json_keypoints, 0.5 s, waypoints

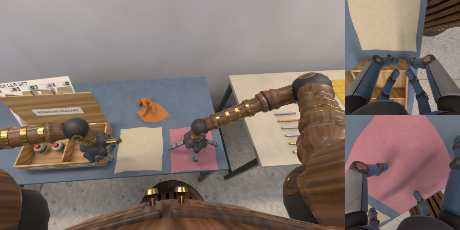R 399 -150 28, 0 0 -100, -100 1 0, 109, tips 0 -65 179, 146 0 157, 0 64 179, -143 0 160. L 359 321 158, 0 -1 -100, -71 -71 1, 33, tips 0 27 179, 27 0 179, 0 -26 178, -27 0 179. Base. Camera 103 -3 923, 52 -4 -86, -7 -100 0
{"right": {"points": [398.7, -149.7, 148.1, 463.5, -150.9, 28.2, 334.1, -149.6, 28.0], "thumb": [0.0, -64.9, 179.0], "index": [145.7, -0.1, 157.3], "middle": [-0.3, 64.2, 179.1], "ring": [-143.4, 0.1, 159.9]}, "left": {"points": [359.3, 321.6, 278.0, 340.4, 301.9, 158.2, 377.9, 339.5, 157.9], "thumb": [0.0, 26.6, 178.8], "index": [27.0, -0.3, 178.8], "middle": [-0.3, -26.1, 178.4], "ring": [-26.9, 0.4, 179.2]}, "base": [0.0, 0.0, 0.000]}

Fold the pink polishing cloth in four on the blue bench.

{"right": {"points": [412.6, -150.1, 142.3, 477.6, -151.2, 22.5, 347.9, -149.9, 22.2], "thumb": [0.0, -65.0, 178.9], "index": [146.3, -0.1, 157.0], "middle": [-0.3, 63.6, 179.4], "ring": [-145.9, 0.1, 157.8]}, "left": {"points": [359.2, 321.6, 277.9, 340.2, 302.0, 158.1, 378.0, 339.8, 157.8], "thumb": [0.0, 26.5, 178.7], "index": [26.9, -0.4, 178.7], "middle": [-0.3, -26.9, 177.8], "ring": [-26.8, 0.4, 179.2]}, "base": [0.1, 0.2, 0.000]}
